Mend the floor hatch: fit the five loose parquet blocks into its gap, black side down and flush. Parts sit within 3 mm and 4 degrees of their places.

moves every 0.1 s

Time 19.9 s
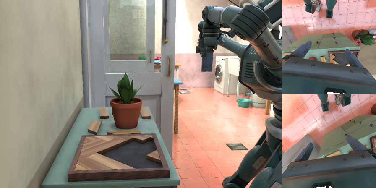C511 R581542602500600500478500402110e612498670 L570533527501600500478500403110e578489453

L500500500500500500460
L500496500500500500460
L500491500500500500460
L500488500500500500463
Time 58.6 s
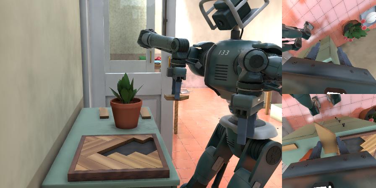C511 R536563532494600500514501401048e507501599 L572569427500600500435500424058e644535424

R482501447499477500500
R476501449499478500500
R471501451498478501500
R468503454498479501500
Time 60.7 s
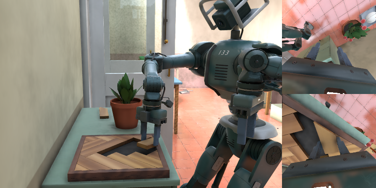C511 R507597487495600494576500435048e514529564 L572569427500600500435500424058e644535424

R497503497500499501500
R499505498
R499505499500500500500
R499504500
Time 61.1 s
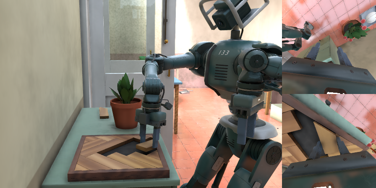C511 R506599486494600494576500435048e515530563 L572569427500600500435500424058e644535424

R500503500501500499500
R500503501
R500502501502500499500
R500502501502500498500
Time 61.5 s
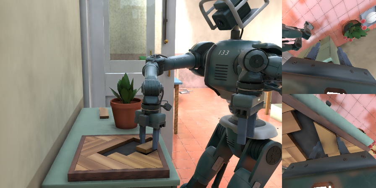C511 R506600486496600496576501435048e515531562 L572569427500600500435500424058e644535424

hold
R500501500501500499500
R500501500502500499500
R500502500
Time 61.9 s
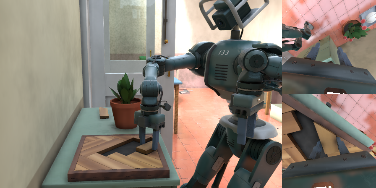C511 R506600486498600498576501435048e516532561 L572569427500600500435500424058e644535424

R500502500501500499500
R500501500501500498500
R500501499
R501502498501500499500
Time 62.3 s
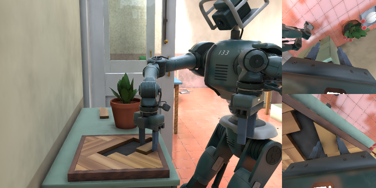C511 R506601486500600499576500435048e517532560 L572569427500600500435500424058e644535424

R501503498
hold
hold
hold
R500500500500500500510
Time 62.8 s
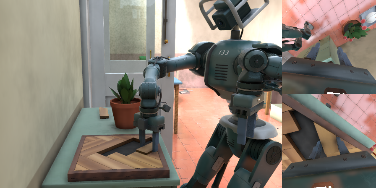C511 R507602486500600500576500435048e518533559 L572569427500600500435500424058e644535424

hold
hold
hold
R500494500500500500503
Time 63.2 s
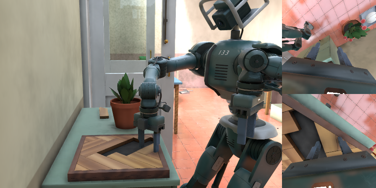C511 R507602486500600500576500435061e518533559 L572569427500600500435500424058e644535424

R500483500
R498471503500496500500
R495459510500488500500
R488455517500486500500
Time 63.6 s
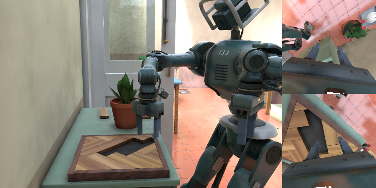C511 R505587488500600500583500444061e516526562 L572569427500600500435500424058e644535424

R476460524500492500500
R467469527500500500500
R462477529500508500500
R460483531500515500500
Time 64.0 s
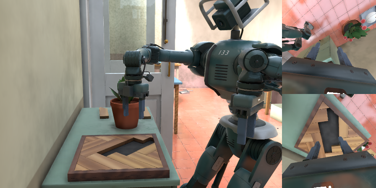C511 R490574501500600500580500440061e510519572 L572569427500600500435500424058e644535424

R459488533500519500500
R458491535501521500500
R459494536501524500500
R460497536500526500500
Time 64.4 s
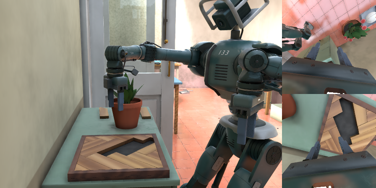C511 R472571516500600500555500417061e507517582 L572569427500600500435500424058e644535424

R461499538500527500500
R463502540500528500500
R465504542500529500500e496499520
R468506544500530500500
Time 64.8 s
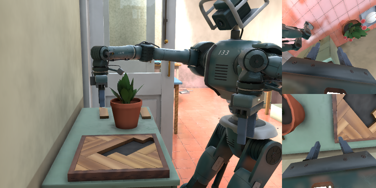C511 R455572535500600500514500401061e505517590 L572569427500600500435500424058e644535424

R471507545500530500500
R473509546500530500500
R476510547500531500500
R481512549500530500500
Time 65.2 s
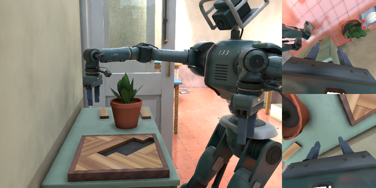C511 R444576556500600500467500406061e503519601 L572569427500600500435500424058e644535424

R485514550500529500500
R488516551500529500500
R493516551501528500500
R497517551501527500500
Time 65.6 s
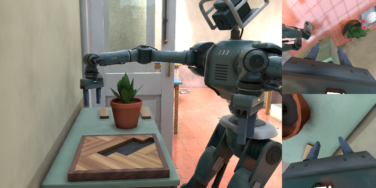C511 R440583579500600500430500428061e504522615 L572569427500600500435500424058e644535424

R500518551500525500500
R504519551500524500500
R508518550500522500500
R511518550500521500500
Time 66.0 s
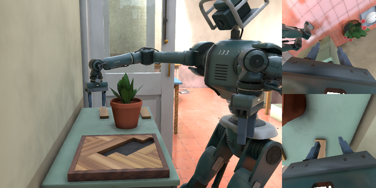C511 R442591601500600500409500458061e508525633 L572569427500600500435500424058e644535424

R513519549500520500500
R512518543500517500500
R510514533500513499500e513501521
R506509521500508499500
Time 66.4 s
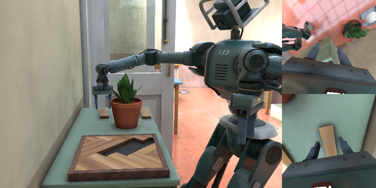C511 R447598619500600500402500481061e515527646 L572569427500600500435500424058e644535424

R502503509500503500500
hold
hold
R500505501
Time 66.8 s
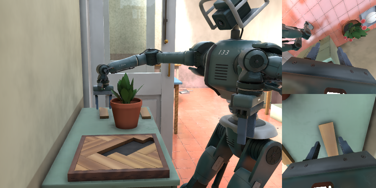C511 R448599620500600500402500482061e516527647 L572569427500600500435500424058e644535424

R500510503
R500513503
R499513501500501500500
R499513500
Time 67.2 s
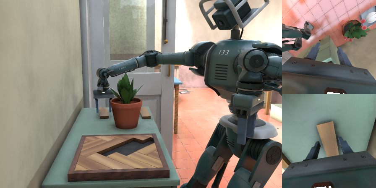C511 R448604621500600500402500483061e516529647 L572569427500600500435500424058e644535424

R500511500
hold
hold
R500500500500500500460
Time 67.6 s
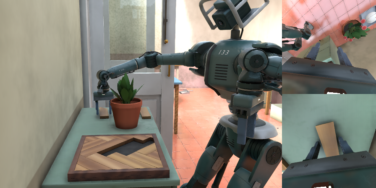C511 R448607621500600500401500483061e515531646 L572569427500600500435500424058e644535424

R500500500500500500460
R500500500500500500460
R500500500500500500460
R500500500500500500490
R500500500500500500490
R500500500500500500490
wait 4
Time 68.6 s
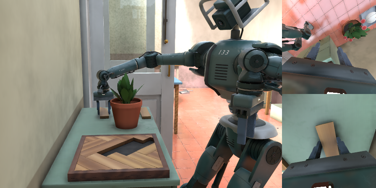C511 R448607621500600500401500483048e515531646 L572569427500600500435500424058e644535424

R500489500
R499476500
R497462496
R494454490500501500500
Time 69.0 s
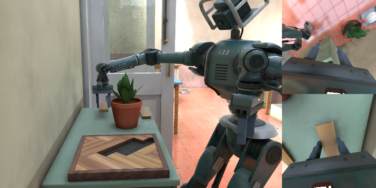C511 R447594620500600500401500483048e516527647 L572569427500600500435500424058e644535424

R487456479501503500500
R483461469501505500500
R486463464501505500500
R492461465500506500500
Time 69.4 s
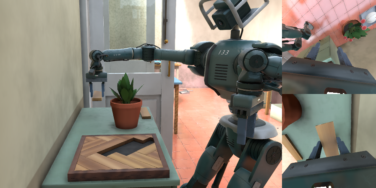C511 R441577606500600501400500490048e510520637 L571569427500600500435500424058e644535424

R499459467500506500500
R506458468501505500500e496479483
R510458469501505500500e499477486
R512458470500506500500
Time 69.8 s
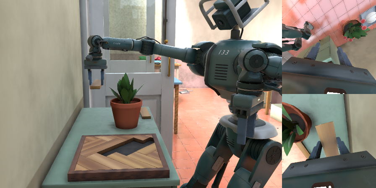C511 R443558592500600501400500499048e508512629 L572569427500600500435500424058e644535424

R514458471500506499500
R517458472501505499500
R522459475501505500500
R526460478500506500500
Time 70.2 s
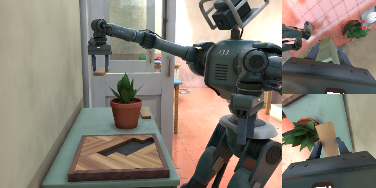C511 R451540580500600502400500508048e509503624 L572569427500600500435500424058e644535424

R531462482500506500500
R534466486501505500500e511478505
R530473491501504499500e513477506
R523482495500503499500e510481505
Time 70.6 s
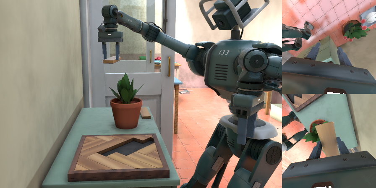C511 R465526574500600503401500516048e513493625 L572569427500600500435500424058e644535424

R512492498e506490504
hold
hold
hold
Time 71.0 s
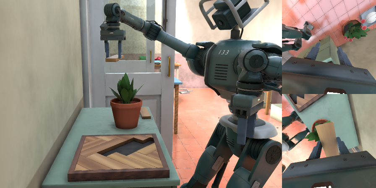C511 R467525574501600502401500517048e515491626 L572569427500600500435500424058e644535424

hold
B500501499
B500504498
B501509496
B501513494
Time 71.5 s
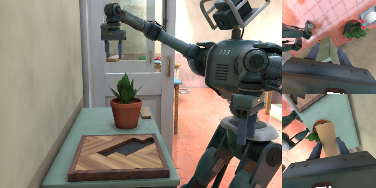C511 R467525573501600502402500517048e516491625 L571569425500600500435500424058e644535422

B502517492
B502522491
B502526489
B503528487
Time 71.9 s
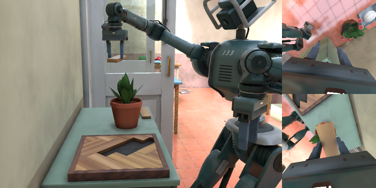C511 R470525567501600502402500520048e520491618 L569569416500600500432500426058e642535411

B503530486
B503533486
B503535485
B504536484
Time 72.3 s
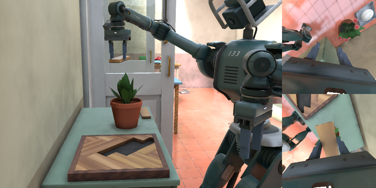C511 R473525560501600502403500524048e525491608 L566569405500600500429500429058e638535396

B504536483
B503536484
R500499500 B503536484
B503535484
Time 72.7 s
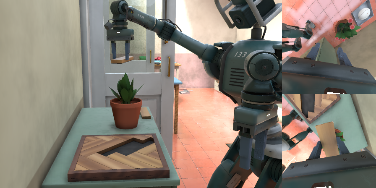C511 R477525550501600502405500530048e531491596 L561569390500600500425500433058e633535379

B503533485
B503531487
B503528488
B503525489
